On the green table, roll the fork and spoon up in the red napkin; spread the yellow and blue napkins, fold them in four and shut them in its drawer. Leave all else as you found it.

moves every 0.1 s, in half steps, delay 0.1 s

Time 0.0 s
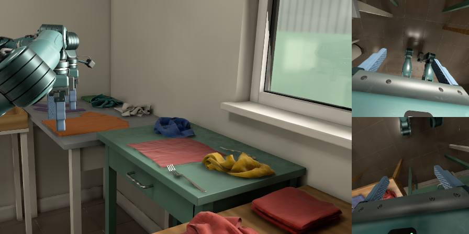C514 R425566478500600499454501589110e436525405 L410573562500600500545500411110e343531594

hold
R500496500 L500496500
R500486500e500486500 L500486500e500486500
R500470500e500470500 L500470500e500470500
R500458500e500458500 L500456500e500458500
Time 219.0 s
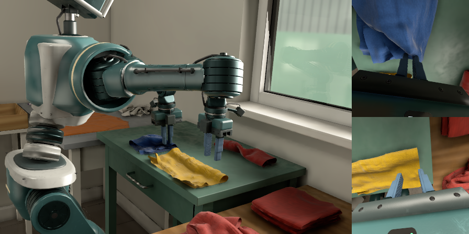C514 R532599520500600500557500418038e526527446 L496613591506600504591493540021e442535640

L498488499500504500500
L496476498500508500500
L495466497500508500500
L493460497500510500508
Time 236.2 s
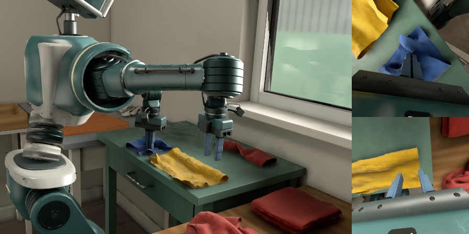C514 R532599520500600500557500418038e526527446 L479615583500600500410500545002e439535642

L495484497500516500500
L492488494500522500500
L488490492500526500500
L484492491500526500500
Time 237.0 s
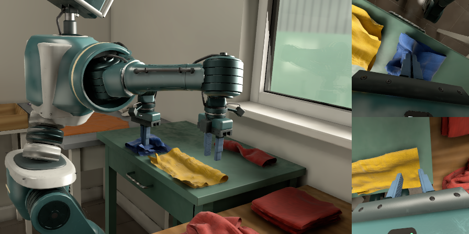C514 R532599520500600500557500418038e526527446 L474612580500600500430500571002e439533642

L483506490500524500500
L484508491500522500500e503496499
L490506493500514500500
hold
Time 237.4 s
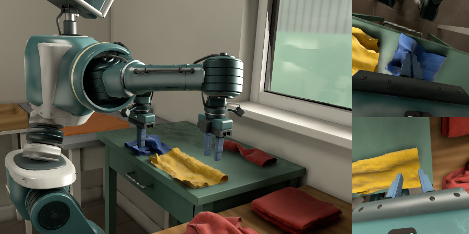C514 R532599520500600500557500418038e526527446 L471613578500600500441500581002e439533642

hold
hold
L508496506500490500500
L516494509500482500500
L520494514500476500500
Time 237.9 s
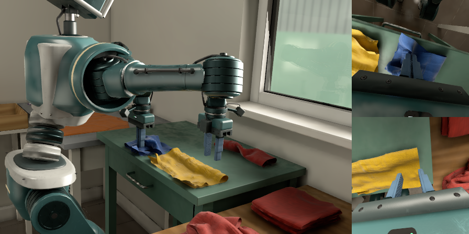C514 R532599520500600500557500418038e526527446 L472612579500600500437500578002e439532642

L520496514500474500500
L522500515500470500500
L522504515500468500500
L520508514500466500500
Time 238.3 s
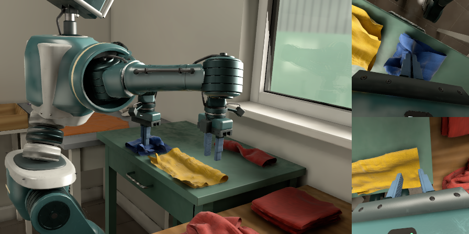C514 R532599520500600500557500418038e526527446 L476612581500600500423500564002e438533642

L516510512501466498500
L513510510501472498500
L509510509500482500500
L506512505500486500500
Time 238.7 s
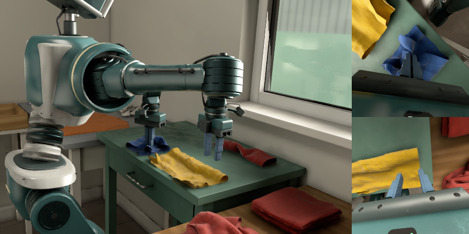C514 R532599520500600500557500418038e526527446 L479614584500600501411500546002e438535642

L503512503500488500500
hold
L501502503500498500500
hold
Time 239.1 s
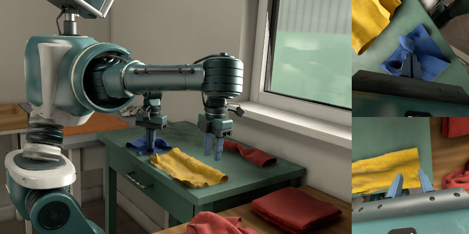C514 R532599520500600500557500418038e526527446 L480616585500600500408500540002e438536642

hold
L499506497
L496510494
L497514492
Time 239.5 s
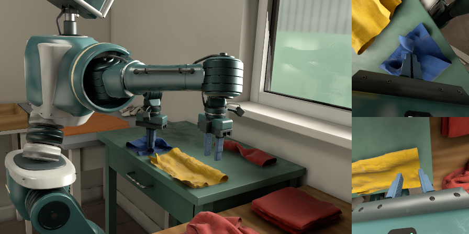C514 R532599520500600500557500418038e526527446 L480616584500600500408500540002e439537642

L497514492
hold
hold
hold
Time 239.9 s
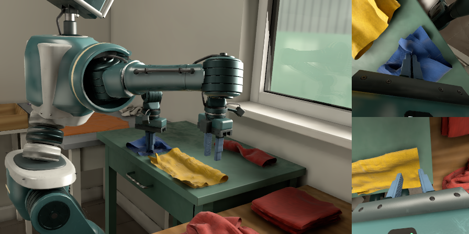C514 R532599520500600500557500418038e526527446 L480618583500600500408500540002e439538642

L500502500500500500510
L499502502500500500506
L497502501500500500504
hold
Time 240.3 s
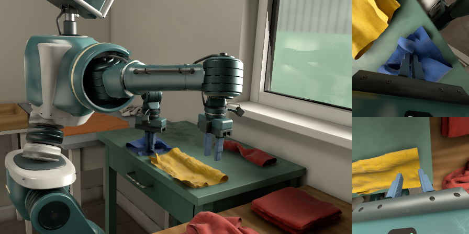C514 R532599520500600500557500418038e526527446 L479618583500600500408500540011e439538642

L497502501
hold
L499502502500500500506
L497502501
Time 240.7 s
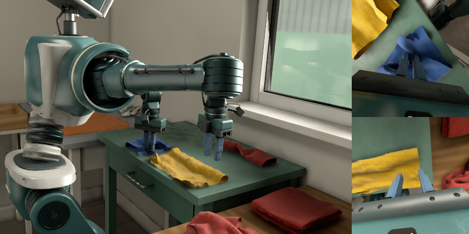C514 R532599520500600500557500418038e526527446 L479618583500600500408500540018e439538642

L497502501500500500506
hold
L499502502500500500506
L497502501
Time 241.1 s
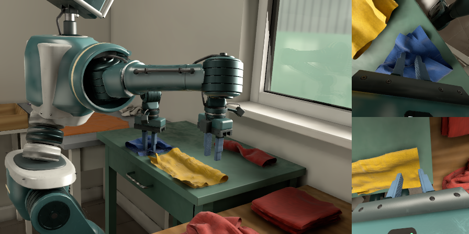C514 R532599520500600500557500418038e526527446 L479618583500600500408500540029e439538642

L497502501500500500507e503492497
Le503492497
L499502502
hold
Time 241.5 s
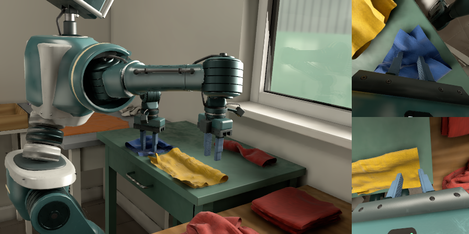C514 R532599520500600500557500418038e526527446 L478618584500600500408500540036e439537642

hold
hold
L500496500
L499490497
L500484496
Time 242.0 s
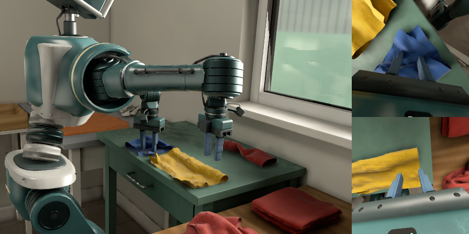C514 R532599520500600500557500418038e526527446 L478617584500600500408500540036e438536642

L500482496500498500500
L502478496500486500500
L502474496500472500500
L500470496500464500500
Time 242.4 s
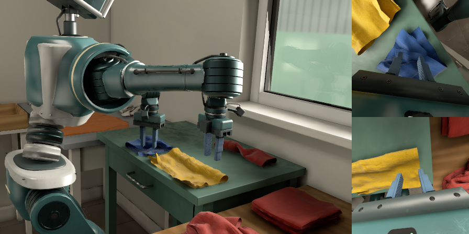C514 R532599520500600500557500418038e526527446 L478613583500600500405500531036e438534642

L500470496500462500500
L502472496500464500500
L502476496500464500494
L502482496499464502500
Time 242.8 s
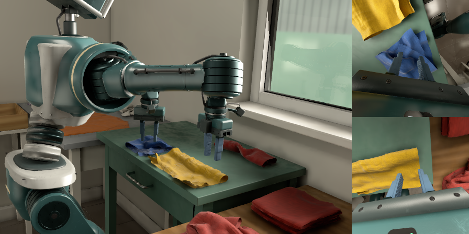C514 R532599520500600500557500418038e526527446 L478607582500600500400500505031e438532643

L502486496500462500500
L503486497500462500500
L503488497500462500500
L503488497500462500500e504490495
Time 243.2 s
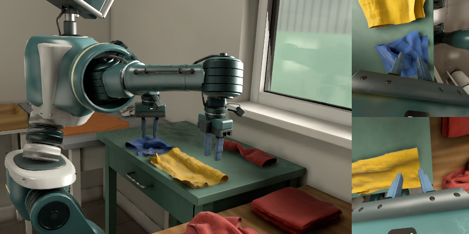C514 R532599520500600500557500418038e526527446 L479604581500600500403500477030e438531642

L503488499500464500500
L503490499500464500500
L504492500500462500500
L504492500500462500500
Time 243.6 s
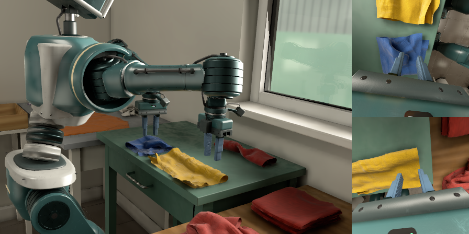C514 R532599520500600500557500418038e526527446 L480602581500600500412500452030e439530642

L504492500500462500500
L504494500500462500500
L504496500500464500500
L504496500500464500500
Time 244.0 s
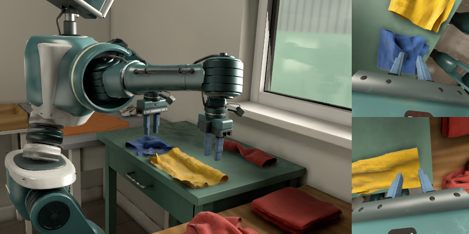C514 R532599520500600500557500418038e526527446 L481601581500600500429500430030e439529642

L504498502500466500500e500494500
L504500502500478500500
L502500501
L500500500500498500500
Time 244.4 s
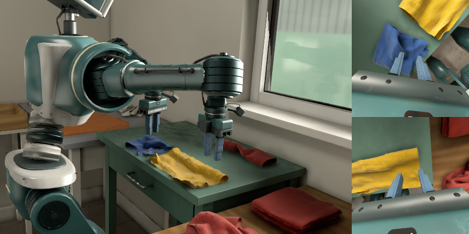C514 R532599520500600500557500418038e526527446 L481600581499600500441500419030e439529642

hold
hold
R500500529500500504462 L501502498500486496470
R497500558501500507500 L501504498502472492500
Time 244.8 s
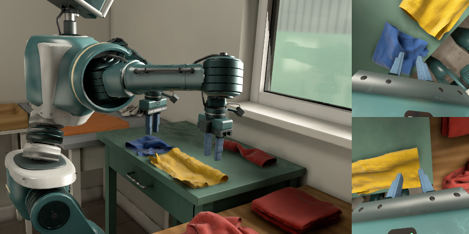C514 R532599521499600500556501417032e527527448 L481600581501600500445500417025e439529642

R497500573502500510500 L501506498502466492500
R497500569502502510500 L501506498500464491500
R494502566502500510500 L501506498500464491500
R491502566502500510500 L500508500500464491500
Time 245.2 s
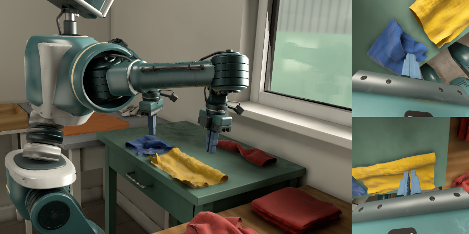C514 R531599536492600501556506417000e532526462 L481602581507600501468504405000e438530642

R491502566502500510500 L502508501502464492500
R490502564502500510500 L503508499502464492500e503500499
R488502560504500511500e508502554 L503508499502466492500e506500496
R484502559504500511500 L502508501501466489500e504506495
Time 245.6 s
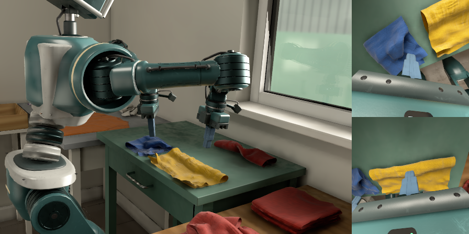C514 R528600549484599503555511418000e535527475 L482603581512599505493505400000e439530642

R483502556503500508500 L502510501501464489500e503508499
R481506555503500508500 L502512501500464491500e507506494
R479504554502500510500 L502508501502464492500e510508493
R476504553502500510500 L502508501502464492500e510508493
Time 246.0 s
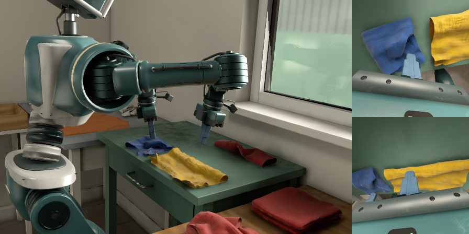C514 R524600561477597504555516418000e535528486 L482605581517598509520506402000e440532641

R472504551502500510500 L502512501500464491500e506514496
R471506548502500510500 L502512501500468491500
R469504547503500508500 L503510499501480494500
R467508547 L501510498501492498500
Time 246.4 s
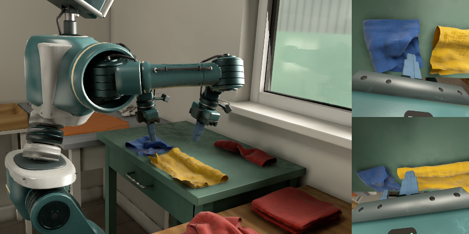C514 R518601572471595505553521418000e535531495 L483607581520597513541504409000e442534640

R468514545501502503500 L502512501
R469516543501502503500 L502514501
R467520542503500503500 L502516501
R465522541 L503516499
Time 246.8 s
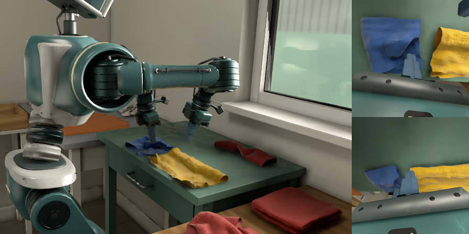C514 R511604581468595506552523418000e533534504 L483610581520597513541504409000e442536640

R464524540501500503500 L504516502
R462526540503500503500 L504516502
R460528539503500503500 L504518502
R462526535 L504516500
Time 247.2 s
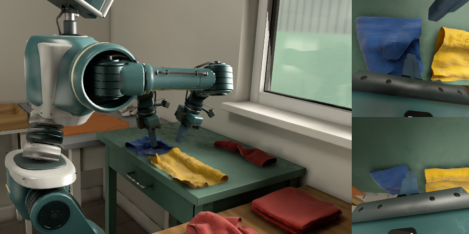C514 R505609588467594507552525418000e531537511 L484613581520597513541504409000e442538639

R475516521 L504510502
hold
R500500500
hold
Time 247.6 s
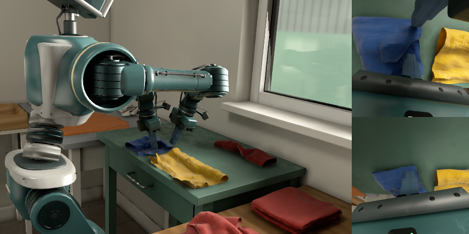C514 R500612592466594507552525418000e529540516 L484615581520597513541504409000e443539639

L500500500
R496506500 L503502499
R493514501 L505504498
R491518500 L507504499
R496514500 L506506501
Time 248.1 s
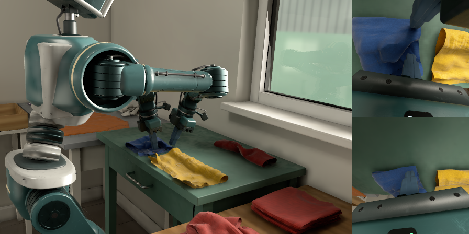C514 R499614592466594507552525418000e528541517 L485616581520597513541504409000e443540639

R496512500 L504506502
R497512501 L502508501
R498512499 L502508501
R498510499 L502510501
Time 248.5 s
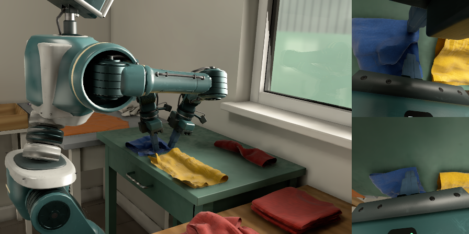C514 R499616592466594508552525418000e528542517 L486617581520597513541504409000e443541639

R500506500
hold
R498506499499500502500
hold
L500504500
